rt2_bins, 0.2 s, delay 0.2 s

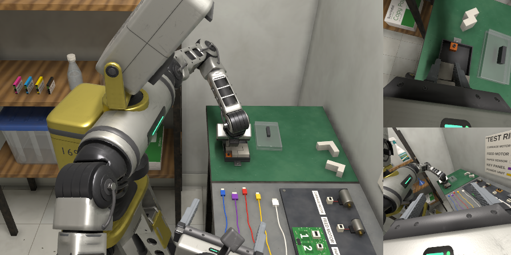R 319 -226 342, 4 98 -17, 99 -6 -12, 110. L 226 411 7, -16 57 -81, 96 27 0, 32. Base. Camera 375 -684 880, -21 77 -60, 96 26 1

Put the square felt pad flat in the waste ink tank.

0 128 128 128 128 128 128 0 128 128 128 128 128 128 148 128 128 128
